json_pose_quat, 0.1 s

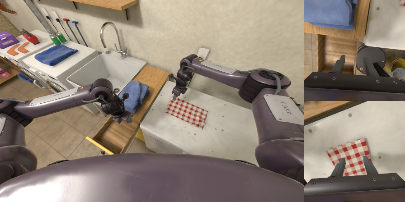R 568 -181 942, 0 2 -100, 76 -65 -1, 50. L 374 153 976, 12 -7 -99, -44 -90 1, 50. Base. Head 0 56. Camera 128 1 1543, 56 0 -83, 0 -100 0
{"right": {"position": [0.568, -0.181, 0.942], "rotation": [0.006, -0.908, -0.419, -0.006], "gripper": 0.050}, "left": {"position": [0.374, 0.153, 0.976], "rotation": [0.019, 0.972, -0.225, 0.068], "gripper": 0.050}, "base": [0.000, 0.000, 0.000], "head": [0.000, 0.978]}

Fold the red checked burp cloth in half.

{"right": {"position": [0.574, -0.184, 0.942], "rotation": [0.001, -0.872, -0.489, 0.000]}, "left": {"position": [0.379, 0.126, 0.977], "rotation": [0.017, 0.972, -0.225, 0.067]}}
